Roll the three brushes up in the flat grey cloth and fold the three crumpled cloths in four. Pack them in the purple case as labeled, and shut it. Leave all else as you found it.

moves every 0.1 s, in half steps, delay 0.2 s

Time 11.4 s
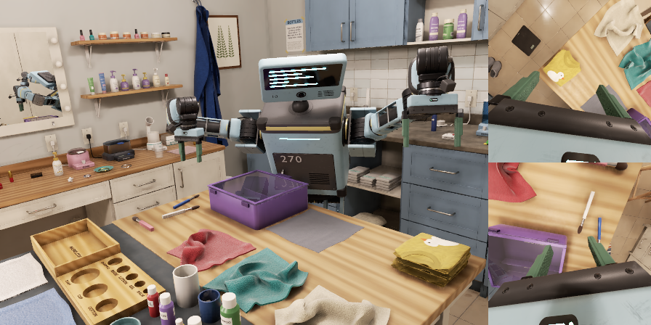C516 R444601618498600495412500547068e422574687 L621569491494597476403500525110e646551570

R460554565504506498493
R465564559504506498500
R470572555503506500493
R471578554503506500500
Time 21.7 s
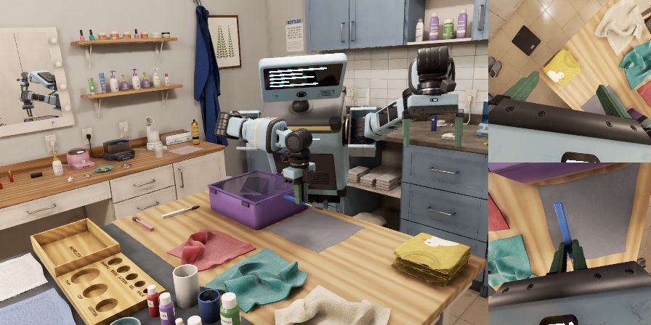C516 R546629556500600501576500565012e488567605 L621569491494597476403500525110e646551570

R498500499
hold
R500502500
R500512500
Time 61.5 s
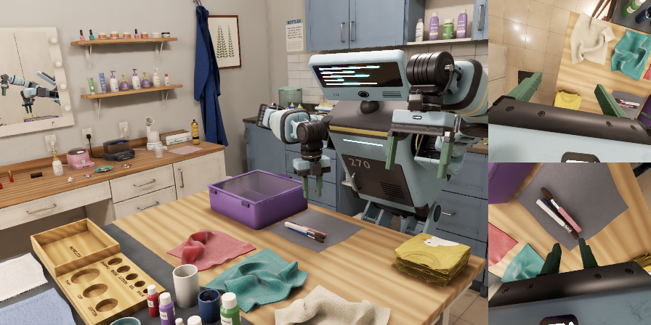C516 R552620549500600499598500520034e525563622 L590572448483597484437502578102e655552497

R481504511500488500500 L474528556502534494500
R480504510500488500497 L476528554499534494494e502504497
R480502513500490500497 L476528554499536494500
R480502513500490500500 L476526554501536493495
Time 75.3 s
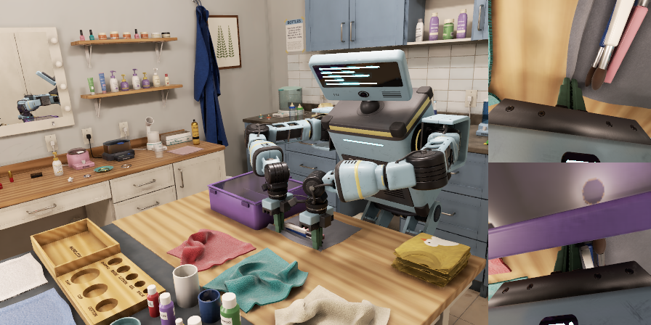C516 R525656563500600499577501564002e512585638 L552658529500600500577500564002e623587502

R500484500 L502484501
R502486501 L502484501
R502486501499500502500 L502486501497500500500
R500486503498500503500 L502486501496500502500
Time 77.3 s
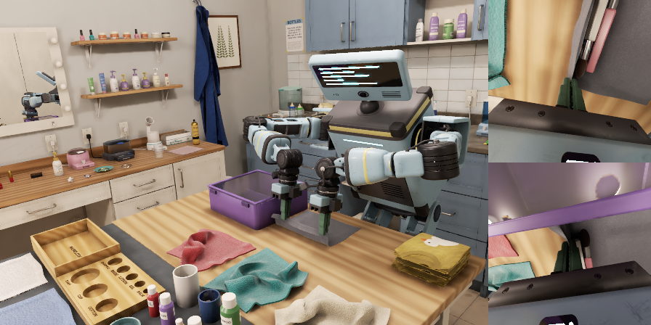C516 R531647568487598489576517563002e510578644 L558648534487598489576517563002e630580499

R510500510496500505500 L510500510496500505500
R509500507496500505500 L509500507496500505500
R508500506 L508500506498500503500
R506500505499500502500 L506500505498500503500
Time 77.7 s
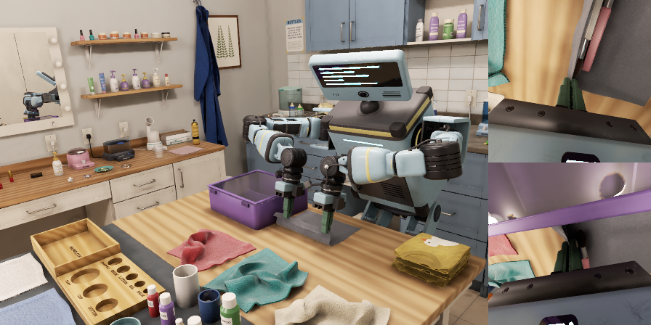C516 R533647570483598486575522563002e510578646 L561648536483598486575522562002e631580498

R503500502
hold
hold
hold
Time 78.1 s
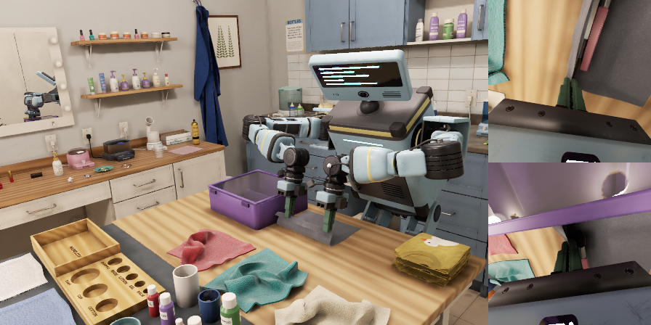C516 R534647571482597485575524562002e509577646 L562648537481597484575525562002e631580498

R502500501498500503500 L502500501499500502500
R505500504496500505500 L505500504496500505500
R506498505494500508500e500488503 L506500505495500506500
R508498506493500509500 L508498506494498508500
R509498507491500508500 L508498506491498508500
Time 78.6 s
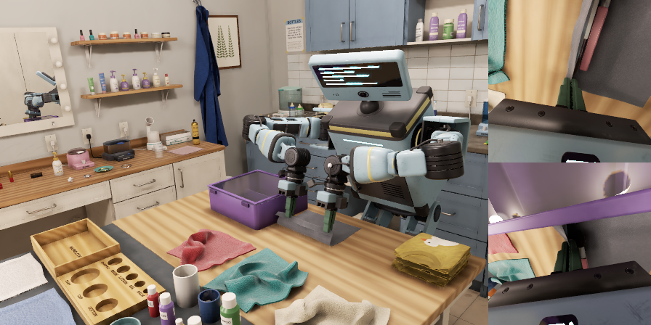C516 R535647571480597483574526562002e509577646 L562648537479596483574527561002e632579498

R508500506490500510500 L508500506490500510500
R508500506491500511500 L507500508491500511500
R508502506494500511500 L508500506493500509500e498492503
R508502506491500511500 L508502506491500508500
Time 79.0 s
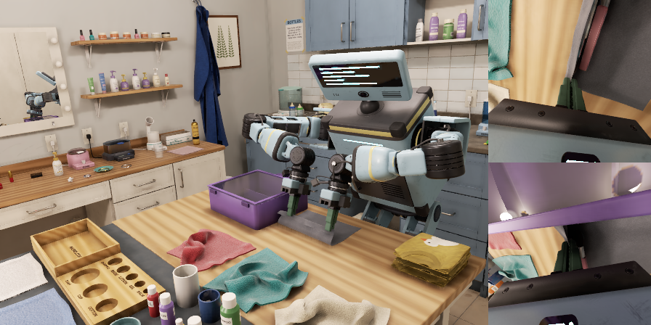C516 R537646572473594477572535560002e509576647 L564648539473594477572535560002e632579497

R507502508491500511500 L507504508490500510500
R507502508491500511500 L508504506491500511500
R508504506491500511500 L508504506491500511500
R508504506490500510500 L508504506491500511500
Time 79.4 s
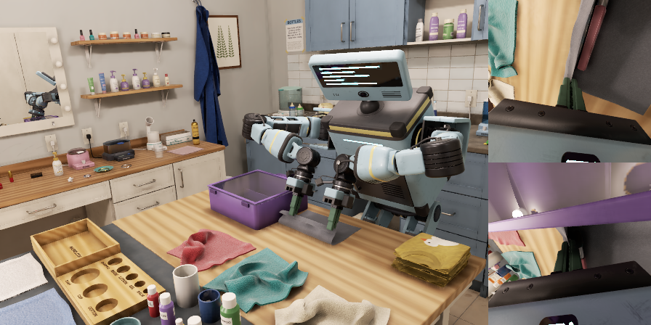C516 R538647574466590472569544558002e510576646 L566648540467590471569544558002e631578498

R508504506490500510500 L505504506493500509500
R504504505493500509500 L506504505494500508500
R503502502495500506500 L505502504495500506500
hold
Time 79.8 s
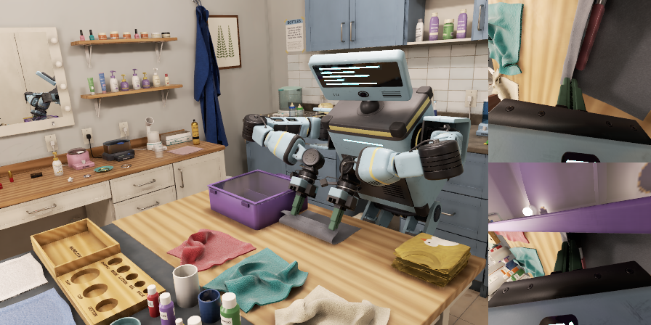C516 R540647575459584466565554554002e510577645 L567649541460585466565553554002e630580498

R502500501
hold
hold
hold
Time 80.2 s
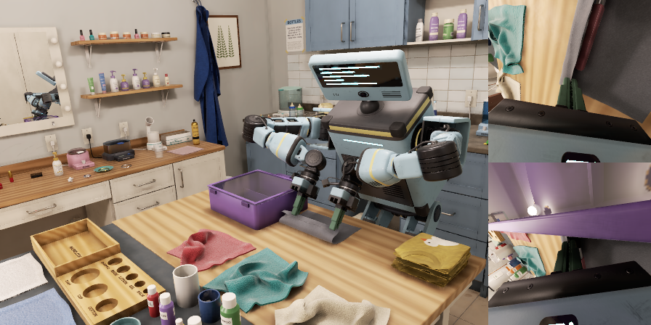C516 R540648575456582464563557553002e510578645 L568649542457583464563556553002e630580498

R500500500500500500506 L502500501499500502506
R502498501500500500508 L502498501499500502508
L503498502
R502496501500500500505 L503498502500500500505
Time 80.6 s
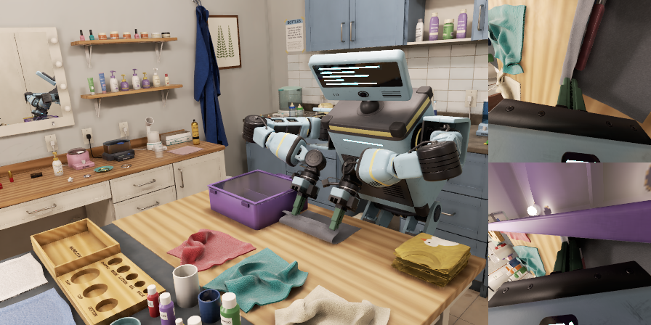C516 R540648576456582464563557553006e510578645 L568649542457583464563556553006e630580498

L503498502
R502498501
hold
hold
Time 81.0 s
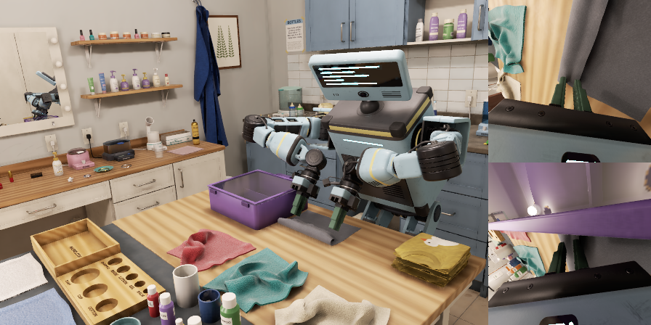C516 R541647576456582464563557553015e510578645 L568649542457582464563557553015e630580499

hold
hold
R504494501505500494503 L504494501504502495503
R510488500510500487506e503480500 L512486501509502489506
R516480502513502483500 L516478502513500483500
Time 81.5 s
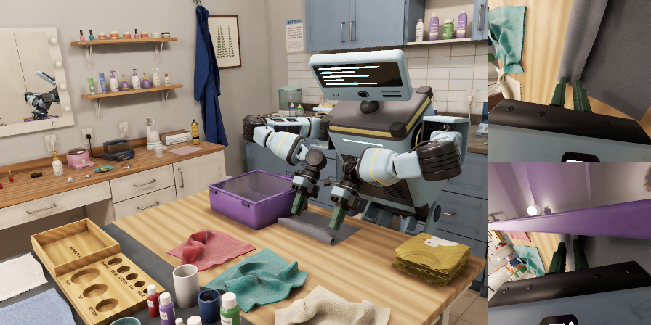C516 R541647576458584465564555554016e510577645 L569648543458583465564555553018e630580498

R520474503519500479503 L520474503517500478503
R524472506521500476500 L524472506520500475500
R525474507521500476500 L525474510521500473500
R527476511520500475500e503494500 L527478514521500476500e515482497
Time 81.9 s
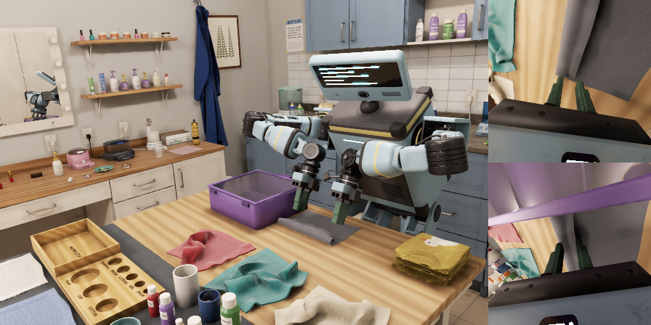C516 R545642576469591474570540559024e510573645 L572643543469591474570541558024e633577497

R529478515520500475505e502494501 L531480516521500476505e508490499
R533482520522500474500e500498500 L533480520520500475500e510492497
R534484521521500476500e501500498 L531484522520500475500e504494498
R528484516516500479500e501498498 L525486520517500481500
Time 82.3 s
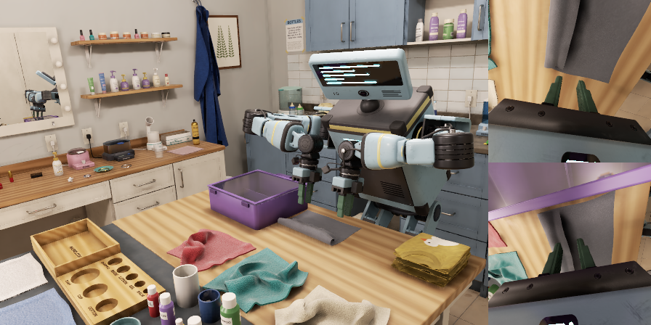C516 R551637579487598489576517563029e511571645 L579639546487598489576517563029e637573496

R519488512511500486500 L517490513513500487500
R509494507506500492500 L509494507506500492500
hold
L500500500
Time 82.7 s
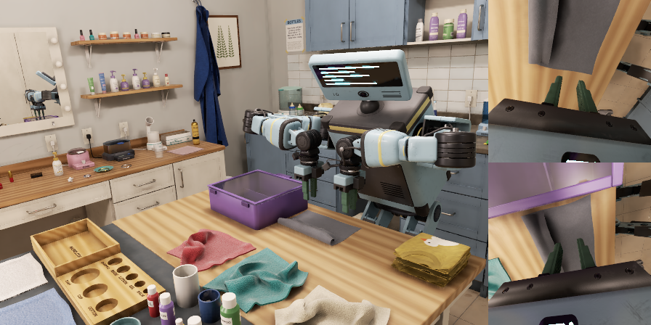C516 R556634582500600499577500564029e511571645 L583636550499600500577501564029e638572496

hold
R500502500 L502502501
R504510505 L505508506
R510518513 L510518513
R514528521 L514530524
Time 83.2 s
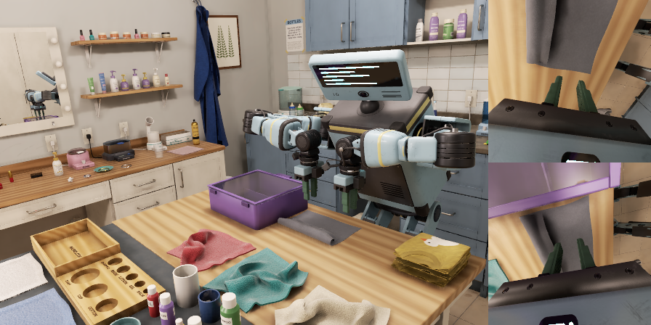C516 R556635583501600500577500564029e511571645 L584636550500600500577500564029e638572496

R519536525 L520538530
R520542526500500503500 L518542532
R520544526 L516542528
R515546519500500500500 L514546521
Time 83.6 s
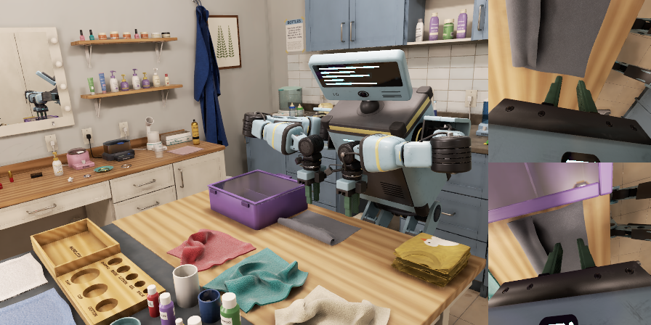C516 R560641587500600500577500564029e510574646 L587643555500600500577500564029e636575496

R510548513 L507548513
R505542506 L505544506
R502532504 L503532502
R502516501 L502516501
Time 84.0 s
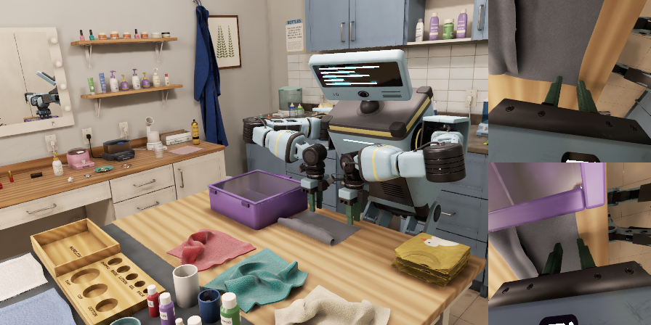C516 R563651591500600500577500564029e510580645 L590653560500600499577500564029e632581497

hold
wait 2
R498502499 L498502499
R498504499 L498504499
R500506500 L500506500
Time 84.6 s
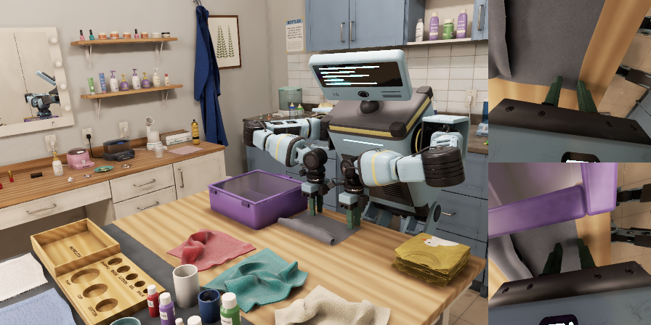C516 R563654591500600500577500564029e510582644 L590656560500600500577500564029e632584497

R500506500 L500506500
R500506500 L500506500
R500506500 L500506500
R500506500 L500506500
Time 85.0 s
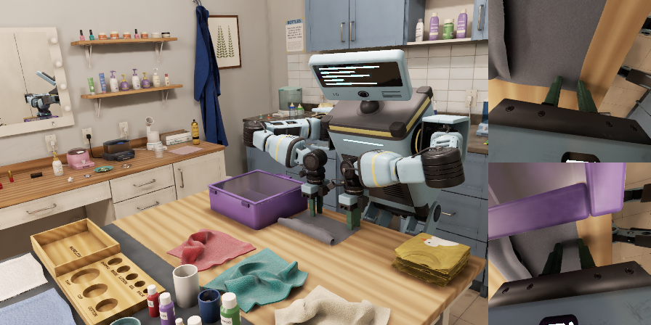C516 R563655591500600500577500564029e509583644 L590657560500600500577500564029e632585497

R500506500500500500495 L500506500500500500494
R500506500
R500506500500500500497
hold
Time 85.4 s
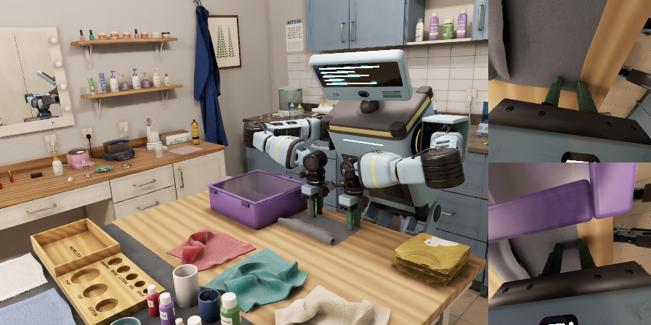C516 R563656591500600500577500564025e509584644 L590657560500600499577500564029e632585497

R500506500500500500495 L501506498500498500494
hold
R499506502500500500494 L501504498500500500493
hold
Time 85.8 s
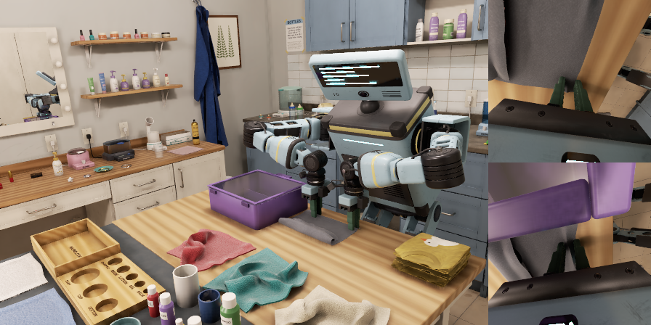C516 R563656591500600500577500564017e509584644 L590657560500600500577500564018e632585497

R497506500502500501496 L500506500500500500496
hold
R497504500500500500495 L501506498500500500495
hold
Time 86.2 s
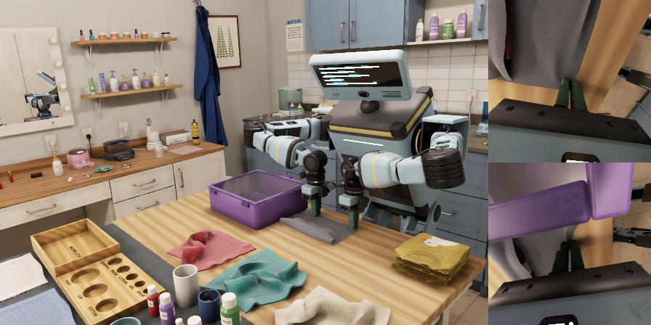C516 R563656591500600500577500564006e509584644 L590657560500600500577500564005e632585497

R500506500
L501504498
hold
hold
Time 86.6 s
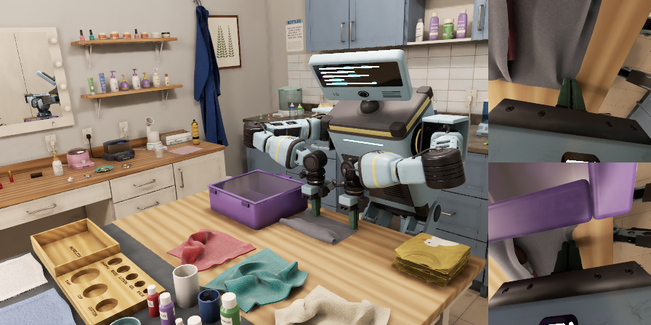C516 R563656591500600500577500564002e509584644 L590657560500600500577500564002e632585497

R499498502 L500498497
R497492500 L500492497
R497480498 L498482496
R495472496503500500500 L497474498
R494468495 L495470496
R492468494 L492470494
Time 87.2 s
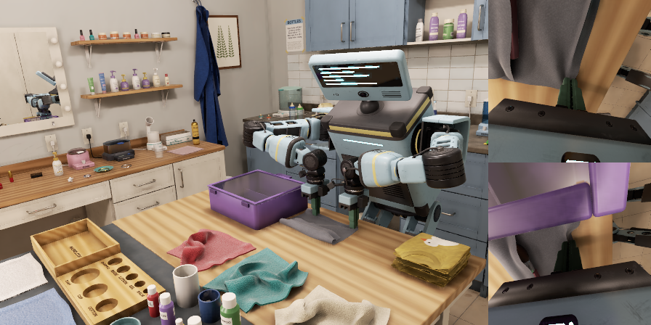C516 R563654591500600500577500564002e509583645 L590656559500600500577500564002e632584497

R491472493 L492470491
R489472491 L490472490
R487474490501500498500 L487474490500498497500
R486476489502500497500 L486476489501498496500
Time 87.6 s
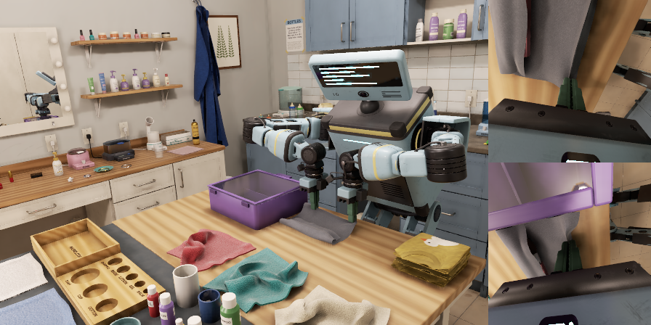C516 R561648590500600501577499564002e509579645 L588649558500600500577500564002e633581497

R484478488502500497500 L485476486504500495500
R484478485502500497500 L484478485504500495500
R484480485505500496500 L484480485504500495500
R481482485505500496500 L481484485504500495500
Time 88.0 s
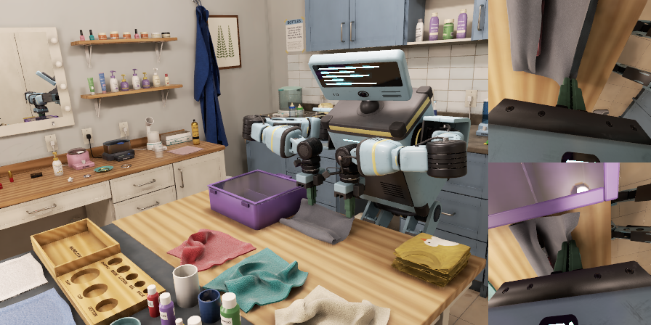C516 R558642587502600502577497564002e509577646 L585643556502600501577497564002e634578497

R479486484504500495500 L481486483504500495500
R478488483504500495500 L481488483504500495500
R478490483504500495500 L478490483504500495500
R479492481504500495500 L479492481504500495500e495492504
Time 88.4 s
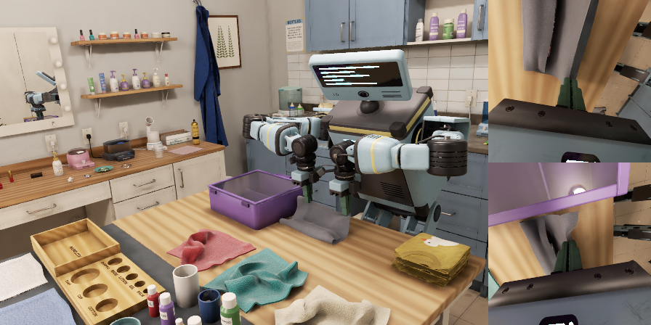C516 R554638584505600505577493564002e510576646 L581640552506600504576493564002e634577497

R477494480504500495500 L477494480504500495500
R477496480504500495500 L477494480504500495500
R476498482506500495500 L478498483505500494500
R478500483506502495500 L476500482505500494500
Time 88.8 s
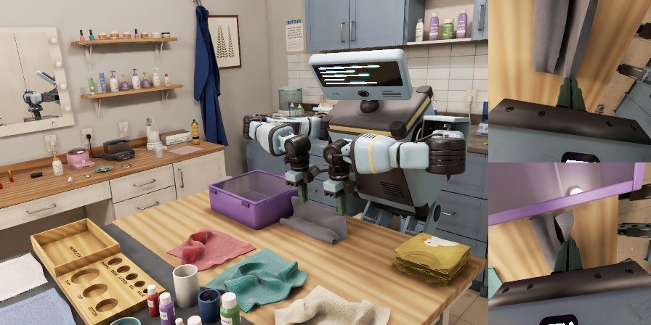C516 R549636580509599508576488564002e510576645 L576638548509599507576488564002e633577497

R478504483505500494500 L477504480505500494500
R478506483506500492500 L479506481506500492500
R479508481507500491500 L481508483507500491500
R481510483507500491500 L481510483507500491500
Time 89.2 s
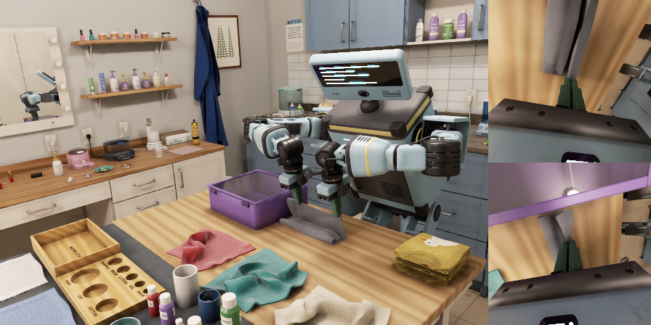C516 R544637576514598512576481563002e511579641 L571638544514598512575481563002e629579499

R481514485506500492500 L482514484506500492500
R483518487508500493500 L481516485506500492500
R484520488508500493500 L483518487506500492500
R484522488506500492500 L485522486506500492500
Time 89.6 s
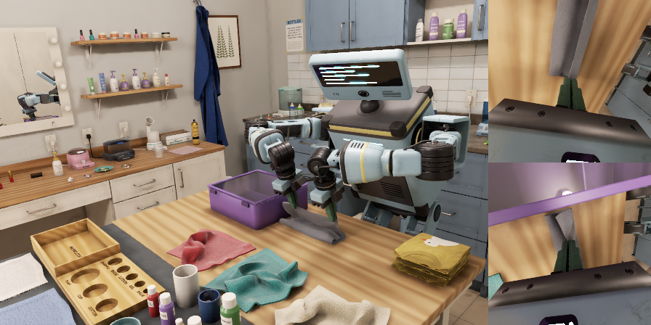C516 R540639572520597517574474561002e512581638 L567640541520597517574474562002e627581500

R486522489506500492500 L487524487506500492500
R489524491506500492500 L487524490506500492500
R491528493506500492500e507514481 L491526493506500492500
R492528494505500494500 L493528492505500494500e485514509
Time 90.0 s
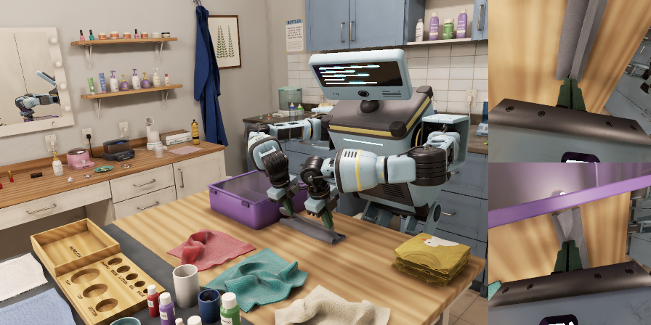C516 R537643570526594522573466560002e513585634 L564644538526594521572466561002e623585502

R494522495505500496500 L495524494504500495500
R495514496504500498500 L495514496502500497500
R498510499502500497500
L500502500
